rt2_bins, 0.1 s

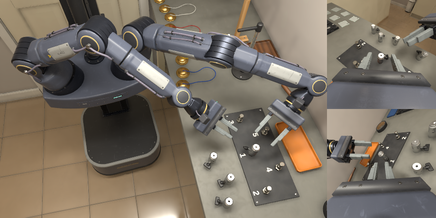R 491 420 119, 52 69 -49, 48 -72 -50, 20. L 538 529 118, 38 -73 -57, -88 -47 0, 56. Camera 813 110 976, -48 11 -87, 25 97 -2

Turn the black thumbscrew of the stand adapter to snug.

0 128 128 128 128 128 128 209 126 132 139 128 128 128 126
